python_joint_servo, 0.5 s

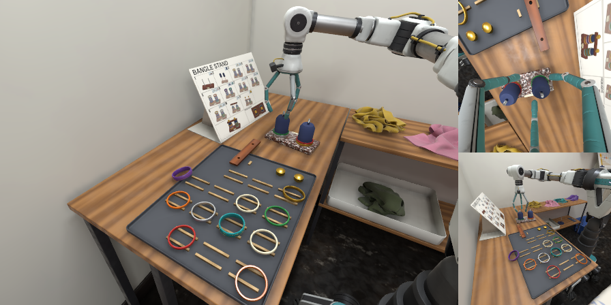R joints 106 74 -92 99 -87 95 -104, 506 -389 136, 0 0 -100, 62 -78 0, 73, tips 0 -43 199, 37 21 199, -37 21 199. Torso joints 249. Camera 270 389 485, 42 -71 -56, -85 -52 1
arm.servo_j([1.853, 1.290, -1.613, 1.721, -1.520, 1.662, -1.808])
arm.gripper.move(0.073)
arm.move_thumb(0.000, -0.043, 0.199)
arm.move_index(0.037, 0.021, 0.199)
arm.move_middle(-0.037, 0.021, 0.199)
torso.move(0.249)

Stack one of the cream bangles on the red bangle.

arm.servo_j([1.842, 1.081, -1.628, 1.906, -1.491, 1.614, -1.416])
arm.move_index(0.038, 0.022, 0.199)
arm.move_middle(-0.038, 0.021, 0.199)
